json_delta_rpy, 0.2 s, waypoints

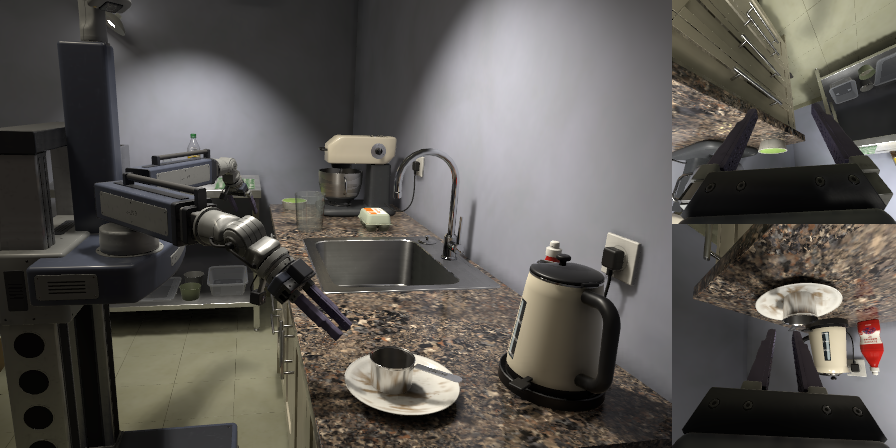R 482 -588 1019, 67 -47 -57, 62 77 11, 24. L 314 648 960, 28 50 -82, -87 48 0, 80. Camera 328 -1356 1396, 17 96 -24, 98 -17 3

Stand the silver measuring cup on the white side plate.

{"done": true}
